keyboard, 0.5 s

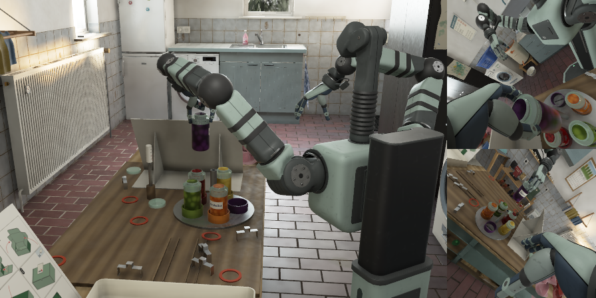R 299 387 1522, 1 100 0, -97 1 23, 81, tips 13 -10 103, 18 89 104, 3 90 105, -11 90 102. L -74 378 1454, -1 100 0, -94 -1 -35, 52, tips 13 -7 105, 20 -72 105, 5 -72 105, -8 -35 47. Base. Camera 720, 0 31 95, 100 0 0

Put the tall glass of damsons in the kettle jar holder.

R> d1 L> d93 f52 w12 e2 x15
